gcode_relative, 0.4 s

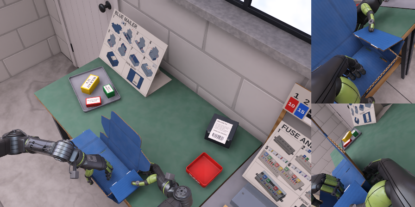R 537 -96 915, -65 70 -29, 76 63 -18, 67, tips 18 4 124, 21 87 125, 4 86 125, -12 81 121, -27 83 109. L 419 1 886, -13 -17 -98, -93 36 6, 53, tips 15 -12 124, 21 -81 126, 4 -81 125, -12 -81 122, -28 -83 109. Base. Camera 236 -542 2012, 43 47 -77, 74 -67 0

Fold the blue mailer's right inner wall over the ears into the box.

T1 G91 G1 X0.0 Y0.0 Z0.0 A0.0 B0.0 C0.0 S64.6
T2 G91 G1 X2.3 Y9.9 Z-1.4 A-2.1 B-1.5 C-4.2 S67.8
T2 M100 (thumb) 0.0 5.8 0.1
T2 M100 (index) 0.1 -6.5 0.0
T2 M100 (middle) -0.1 -6.2 0.0
T2 M100 (ring) 0.0 -6.2 0.0
T2 M100 (little) 0.0 -3.6 0.8
